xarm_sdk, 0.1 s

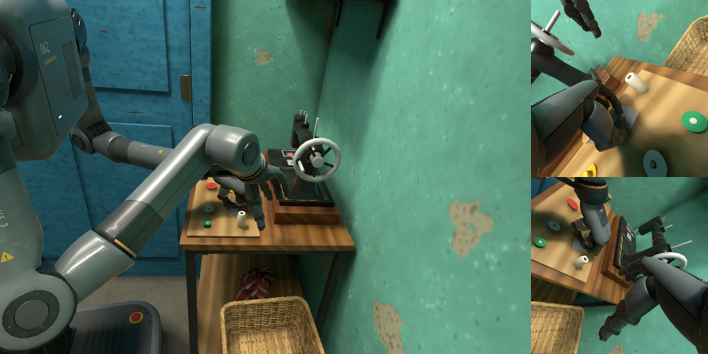R 520 -125 135, 30 -16 -94, 49 87 1, 96, tips 17 -13 122, 29 106 123, 6 107 125, -18 107 121. L 489 42 16, 15 11 -98, -92 38 -10, 0, tips 17 -33 107, 25 -56 109, 6 -44 68, -13 -40 60. Base. Camera 332 -662 548, 26 82 -50, 96 -25 10
right.set_servo_cartesian([519.5, -124.5, 134.5, 179.5, 20.2, 150.3])
right.set_gripper_position(850)
right.move_thumb(16.9, -12.7, 121.9)
right.move_index(29.1, 106.0, 123.5)
right.move_middle(5.6, 107.0, 124.6)
right.move_ring(-18.0, 106.8, 121.1)
left.set_servo_cartesian([488.7, 41.9, 15.8, -174.0, 8.9, -111.7])
left.set_gripper_position(3)
left.move_thumb(17.4, -33.1, 106.9)
left.move_index(24.8, -56.2, 108.6)
left.move_middle(5.6, -43.7, 68.3)
left.move_ring(-13.2, -40.3, 60.1)
base.move(0.0, 0.0, 0.0)

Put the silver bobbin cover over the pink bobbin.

right.set_servo_cartesian([519.5, -124.5, 134.6, 179.5, 20.2, 150.3])
right.move_thumb(16.8, -12.7, 121.9)
right.move_index(29.1, 105.9, 123.5)
left.set_servo_cartesian([489.5, 42.6, 29.6, -174.0, 8.9, -111.7])
left.set_gripper_position(0)
left.move_thumb(18.2, -35.8, 105.8)
left.move_index(24.8, -52.7, 106.9)
left.move_middle(5.6, -43.7, 66.0)
left.move_ring(-13.2, -41.3, 58.8)
